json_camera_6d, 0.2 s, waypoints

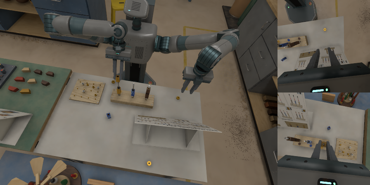R -121 -89 854, -11 81 58, -99 -14 0, 21. L 268 -10 815, -7 52 85, 99 15 -1, 36. Base. Camera 1756, 7 -52 -85
{"right": {"position": [-0.121, -0.089, 0.854], "rotation": [-0.087, 0.574, -0.814, -0.990, -0.144, 0.005], "gripper": 0.021}, "left": {"position": [0.268, -0.010, 0.815], "rotation": [0.137, -0.843, 0.520, 0.988, 0.152, -0.015], "gripper": 0.036}, "base": [0.000, 0.000, 0.000]}

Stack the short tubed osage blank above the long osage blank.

{"right": {"position": [-0.123, -0.078, 0.871], "rotation": [-0.073, 0.580, -0.812, -0.991, -0.134, -0.007], "gripper": 0.000}, "left": {"position": [0.268, -0.010, 0.815], "rotation": [0.138, -0.842, 0.522, 0.988, 0.152, -0.017], "gripper": 0.036}, "base": [0.000, 0.000, 0.000]}
